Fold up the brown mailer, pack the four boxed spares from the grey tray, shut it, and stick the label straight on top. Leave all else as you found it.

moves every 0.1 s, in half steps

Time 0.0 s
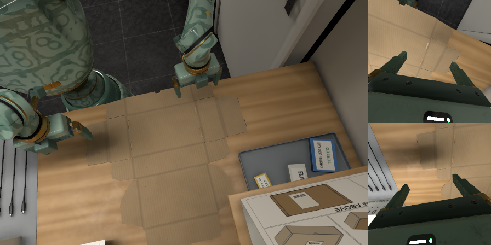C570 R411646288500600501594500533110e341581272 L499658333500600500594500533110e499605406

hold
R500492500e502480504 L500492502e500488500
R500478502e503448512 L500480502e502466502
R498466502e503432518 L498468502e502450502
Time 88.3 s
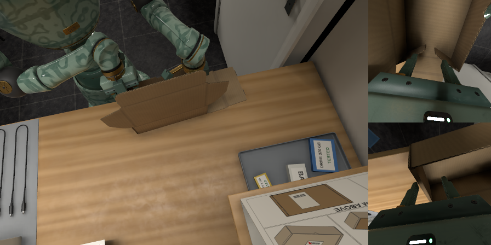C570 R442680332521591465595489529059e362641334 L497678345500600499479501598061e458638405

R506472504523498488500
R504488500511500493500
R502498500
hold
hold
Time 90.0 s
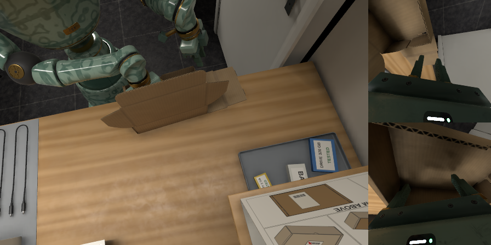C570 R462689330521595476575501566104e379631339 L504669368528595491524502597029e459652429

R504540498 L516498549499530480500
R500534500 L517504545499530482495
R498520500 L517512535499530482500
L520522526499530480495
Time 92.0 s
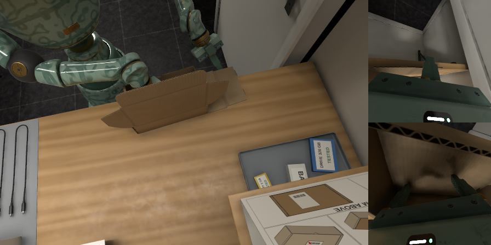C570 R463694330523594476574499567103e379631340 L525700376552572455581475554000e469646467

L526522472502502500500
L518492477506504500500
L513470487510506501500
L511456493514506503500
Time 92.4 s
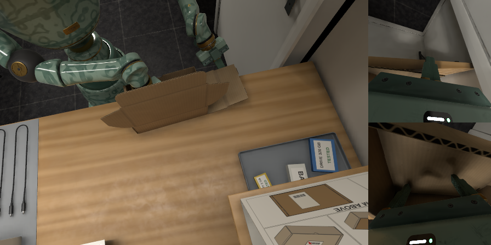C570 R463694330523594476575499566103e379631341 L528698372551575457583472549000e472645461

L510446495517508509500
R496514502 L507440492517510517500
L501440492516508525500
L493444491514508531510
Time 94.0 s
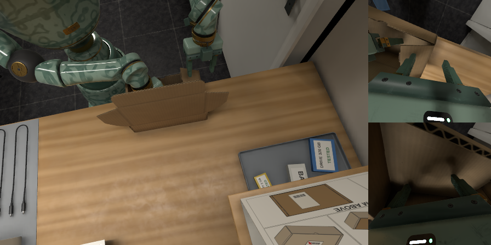C570 R463694329523594475575499566103e379631341 L502669353494597475595513528068e485629436

L489522461
hold
hold
hold
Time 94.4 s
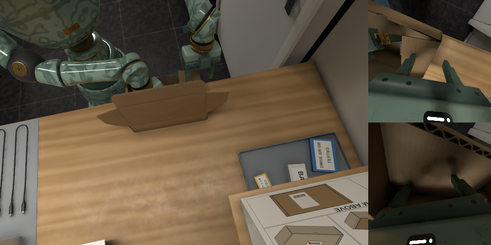C570 R463694329523594475575499566103e379631341 L501671350494597475595514528068e483630431

L501512490494506506507
L503524480491512511511
L502528476489514511500
L500524476489512507474
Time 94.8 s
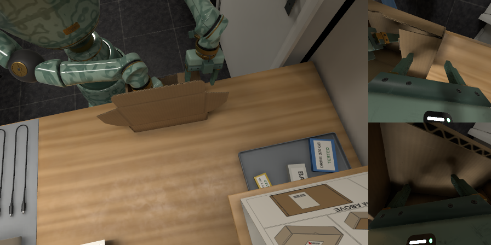C570 R463694329523594475575499566103e379631341 L502675346485594470596521520079e482631429

L490518479490506499500
L481510483488500493500
L485506489
hold
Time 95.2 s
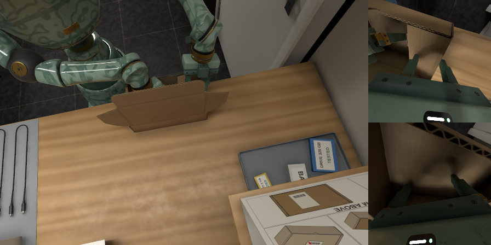C570 R463694329523594475575499566103e379631341 L498677343486592465596521516053e480634429

hold
hold
hold
L500500500
hold
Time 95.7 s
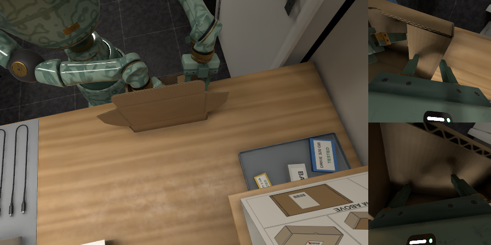C570 R463694329523594475575499566103e379631341 L498677343486592464596521516053e480634429

hold
L504518498491498485500
L506532496484498475497
L506538496482498473500
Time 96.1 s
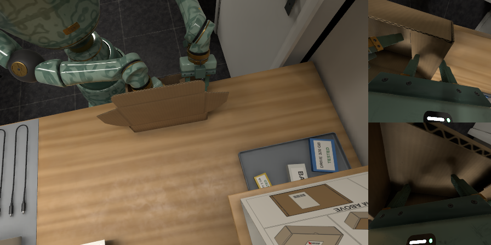C570 R463694329523594475575499566103e379631341 L499681342497590458598511517050e478637433

L508536497486498477495
L508538499489500483500
L508534499491500487493
L512524499
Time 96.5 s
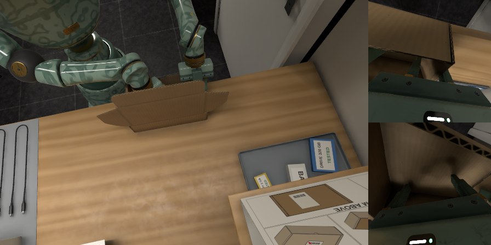C570 R463694329523594475575499566103e379631341 L501688342508587451599501517039e475642438

L514510499
L510502499
hold
hold
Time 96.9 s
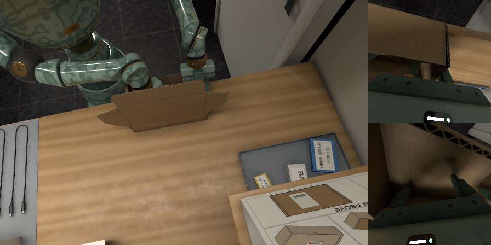C570 R463694329523594475575499566103e379631341 L502689342508587451599500517039e475642437

L502500500500500498485
hold
hold
L504500500
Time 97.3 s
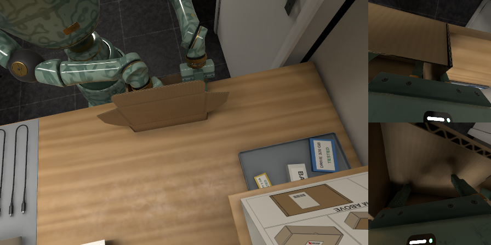C570 R463694330523594475575499566103e379631341 L502689342508587451599500516027e475642437

L506500500500498502490
L506500500500498504490
L506498500500500506490
L508498501498500506490
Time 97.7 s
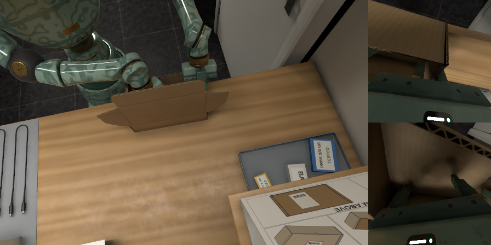C570 R463694330523594476575499566103e379631341 L503689342504587450598506517020e475641437

L506498500498500504490
L504498500500500502491
L504500500500500494491
L506500498501500486492
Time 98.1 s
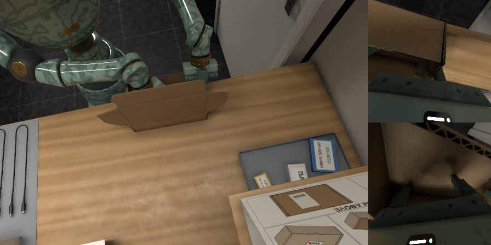C570 R463694330523594476575499566103e379631341 L503689342504586450598505517016e475641437

L506500498503500486492
hold
hold
hold
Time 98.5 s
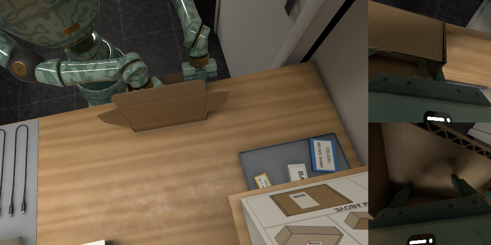C570 R463694330523594476575499566103e379631341 L504688342507587451598502517014e475641437

hold
hold
hold
L502500498498500502500
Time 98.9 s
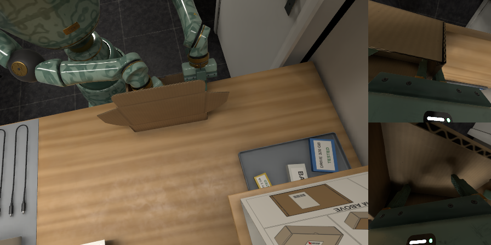C570 R463694330523594476575499566103e379631341 L504688342507587451598502517013e475641437

L500498498498500506500
L498498498498500506494
L498500498498500502494
L500500498500502494495
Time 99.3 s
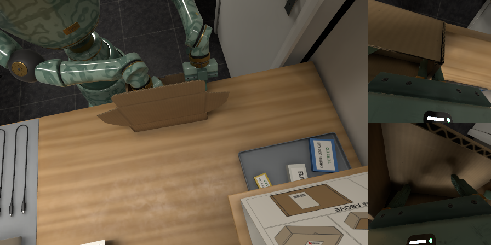C570 R463694330523594476575499566103e379631341 L504688342506587450598503518010e475641437

L500500498501502490500
L500500498501502492500
hold
hold
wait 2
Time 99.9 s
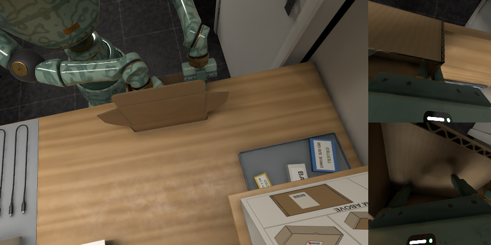C570 R463694330523594476575499566103e379631341 L504688342509587451599500517010e475641437

L500504498500500498508
L500508498
L502512500
L502516500
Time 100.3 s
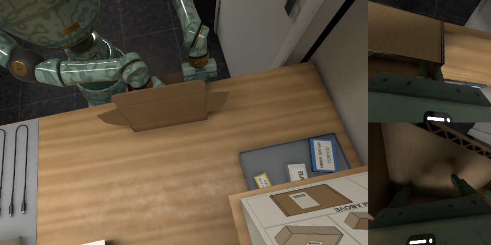C570 R463694330523594476575499566103e379631341 L504689342509586451599499517010e475641437

L500518500
L500516502
L502516502
L502516502
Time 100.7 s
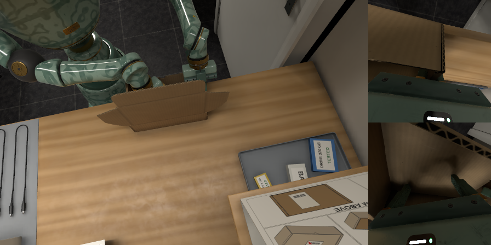C570 R463694330523594476575499566103e379631341 L504691342509586451599499517010e475642437

L502516502500500502500
L502518502
hold
hold
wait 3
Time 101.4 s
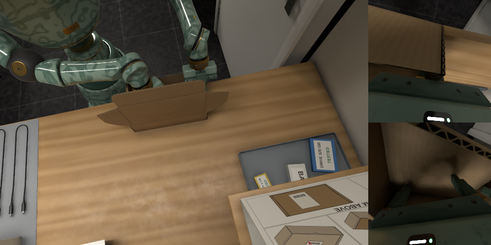C570 R463694330523594475575499566103e379631341 L504692342509587451598500517010e474642437

R494478502500498504483e497492488 L502512502500502500490
R494442502500498504464e496486476 L502508502
R500416500 L502504502
R500414500502500502478 L502502502
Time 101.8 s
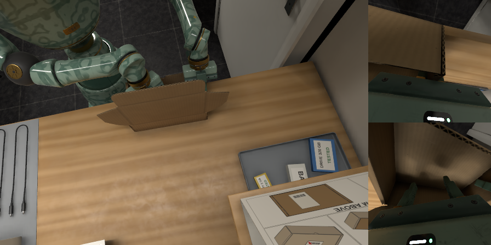C570 R463683330522594475574500567067e378629337 L504692342508587451599500517009e475642437

R500414502 L502500502
R496418500500498502500
R481436489500486502500 L500494502
R464456477500470504497 L498488502
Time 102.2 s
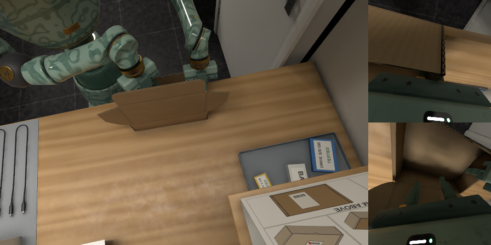C570 R462668330523595476572500569049e378625332 L505691342508587451599500517009e475642437

R454466470502464504500 L496484500
R452468470502462506500 L494486502498498500500
R452468472502462506500 L486488503498492500500
R452468472502464506496 L475494506500490502500
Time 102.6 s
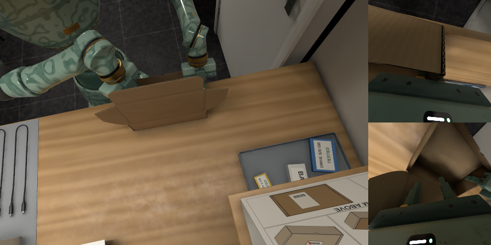C570 R453660324525595483551502586046e368625323 L504689343510587451598499518009e475642438

R452468470502464504500 L471498508500488502500
R452468470502462504500 L469500510500488502500
R452466472502462506500 L467498510498488502500
R452466472502462506497 L469498508498488500500
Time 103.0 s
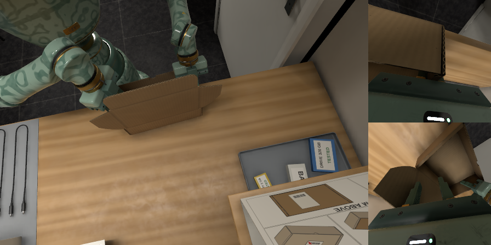C570 R442653317526596491525502597042e359623315 L498688344514587452596500527009e473645441

R452468472502462504500 L471498508500488500500
R450468472502462504500 L469500510500488502500
R450466472502462504500 L467498510500486502500
R452466472502464506496 L469498508500486500500
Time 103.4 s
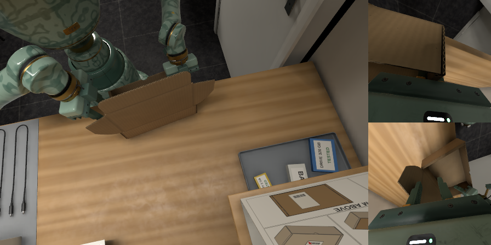C570 R431645310525597500492502600039e350619309 L490688346519587454593500538009e469648443

R450466470502464506500 L469498508500488500500
R450466470502462504500 L469500510500488502500
R450468472502462504500 L469498510500488502500
R452468472502464506497 L469498508500488500500
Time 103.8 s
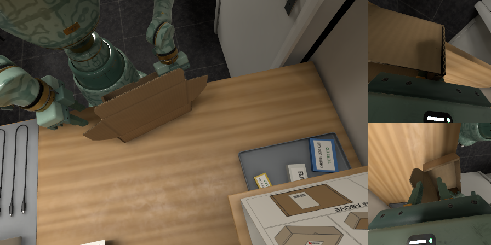C570 R420638304521598507465501594035e343613305 L484688348523587456588500547009e465651444

R456468471502464506500 L469498508498486500500
R464468469502466504500 L469498508498488500500
R485472465502474504500 L469500510500488502500
R513476461500482502500 L469498510500488502500
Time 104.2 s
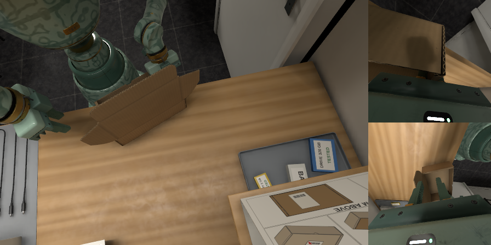C570 R413631297515598513443498582032e340607302 L477688350528587458583500555009e460654444

R543478455 L469498510500486500500
R557482456 L473498508500488500500
R540490473498500500500 L484500505
L494500502498498500500
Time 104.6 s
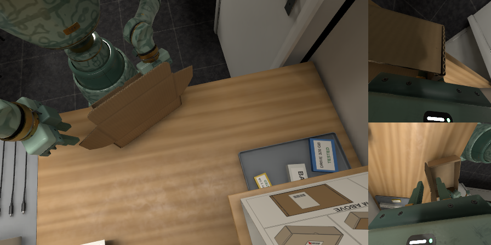C570 R423628289514598514439498579032e352602304 L472688351531587461579499562009e455657443

hold
hold
L500498502
hold
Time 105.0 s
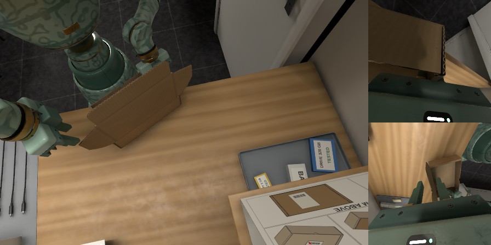C570 R423628288514598513439499580032e352602304 L472688351532586461578500562009e455657444

R500498500 B500501500
B503502498
B506504494
L500500498500500502500 B509507491
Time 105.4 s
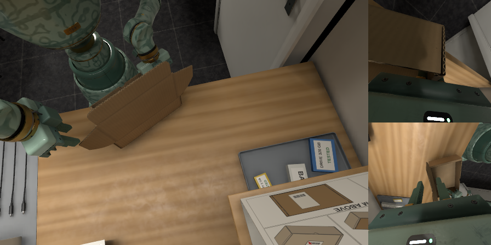C570 R423628287515598512440499580032e353602304 L472688350531586460579500561009e457657443

B512510488
B515512486
B518513483
B521515481
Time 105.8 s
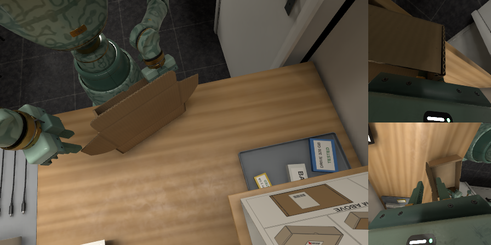C570 R425628284515598512443499582032e355602303 L476688345529587460581500559009e465657436

B522516480
B524518478
B525519476
B526519475
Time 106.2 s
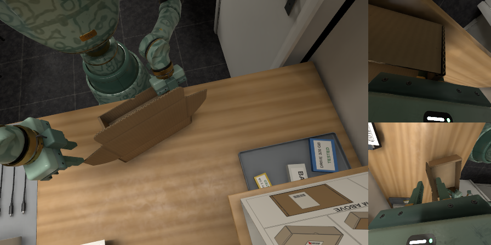C570 R428628276516598511449499586032e360602300 L484688333526587458585500552009e478657426

B527520475
B527520475
B526519476
B526519476
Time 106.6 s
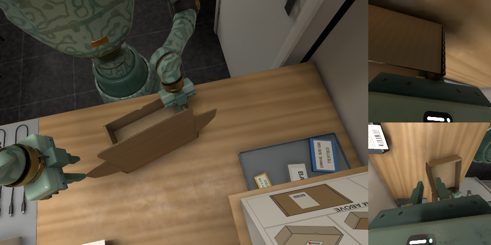C570 R430628267517598510456499590032e364602296 L490688320523587456589500546009e492657413

B525518477
B523517479
B521516480
B519514482
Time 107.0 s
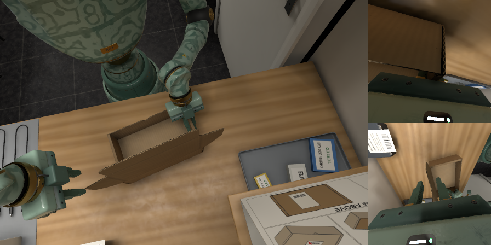C570 R432628260517598509462499593032e368602293 L495688308520587454592500540009e503657401

B516512485
B513510487
B511508490
B508506493
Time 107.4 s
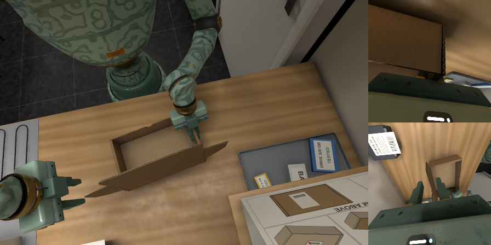C570 R432628255518598508466499594032e370602291 L498688301518587454593500536009e509657394

hold
hold
R498498504500500500500
hold
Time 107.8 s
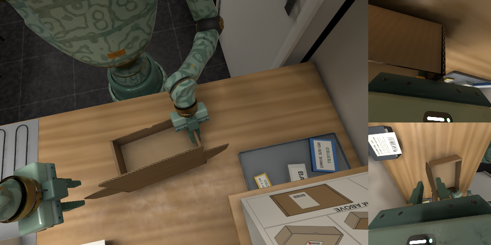C570 R432628254518598508466499594032e370602291 L498688300518587453593500536009e510657392

hold
hold
hold
R496504502 L498506500
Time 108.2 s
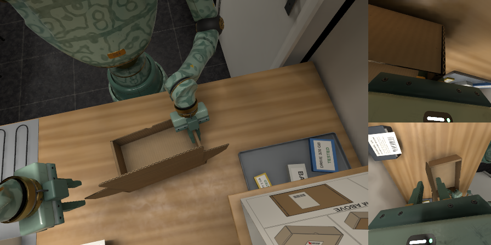C570 R433628254518598508466498594032e370602291 L498688300518587453593500536009e510657392

R492512499 L496514498
R490516497 L494516498
R492514499500502500500 L494514500498502502500
R494506500
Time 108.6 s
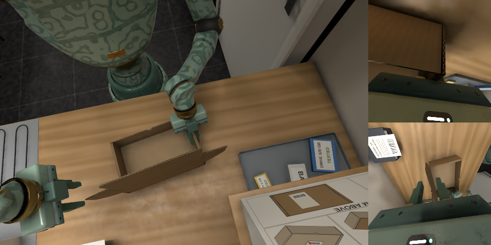C570 R431631254518598508467498594032e369604291 L497692299517587453594500535009e510657393

R498500500
L500500500
R500500502
hold
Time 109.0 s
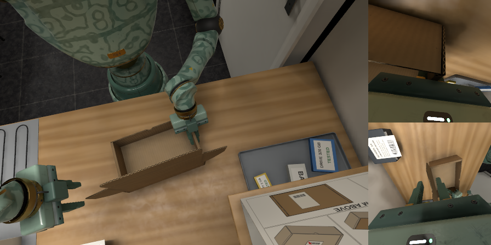C570 R431631254518598508467498594032e368604291 L497692299517587453594500535009e510657393

hold
hold
hold
R498498500
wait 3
L500500500500500500517
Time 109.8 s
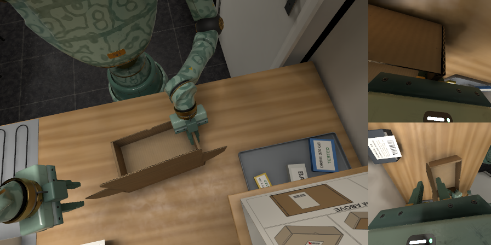C570 R430631254518598508467498594032e368604291 L497692299517587453594500535009e510657393

hold
hold
hold
L496488500500500500517
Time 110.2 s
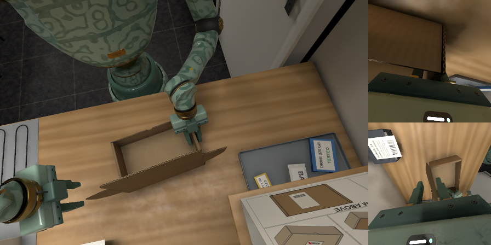C570 R430631254518598508467499594032e368604291 L497692299517587454594500535026e510657393

L486468499500500502500
L482452499503500508510
L484448499507502517500
L488454501510502523506
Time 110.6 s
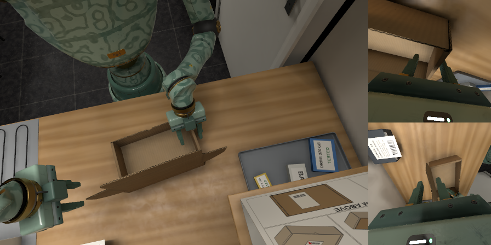C570 R430631254518598508467498594032e368604291 L494683299511589456594506534053e507657389

L492462501514502527500
L494472500510502523500
L496486500
L500496502502500502500
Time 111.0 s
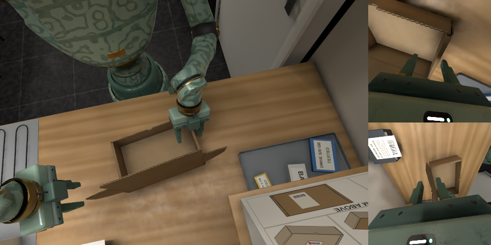C570 R430631254518598508467498594032e368604291 L492677299497592462592518534059e506656385

hold
L500500500
L504484500500496500500
L514456503500492500500
